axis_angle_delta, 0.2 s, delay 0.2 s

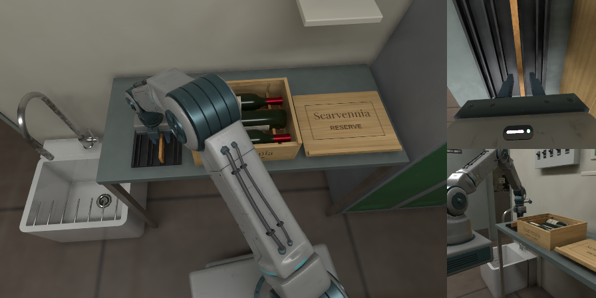R 596 264 47, 0 0 -100, -13 -99 0, 34. Base. Camera 108 137 824, 47 -8 -88, -19 -98 -1

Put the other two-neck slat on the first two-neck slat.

position: 0.0 0.0 0.0; rotation: -0.18 -0.59 -0.79 0.4; gripper: 0.0
